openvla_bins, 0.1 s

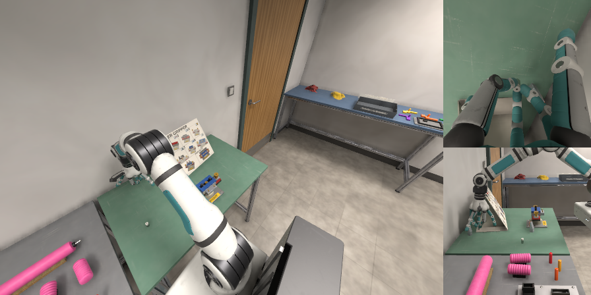R -491 193 868, -8 73 68, -7 -68 73, 7, tips 0 -12 146, 99 -32 141, 7 9 146, -7 10 146, -90 -29 144. Base. Camera 771, 0 -78 -63

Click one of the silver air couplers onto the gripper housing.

136 126 117 136 128 143 0 128 128 128 128 128 128 128 128 128 127 127 128 128 128 128 128 128 128
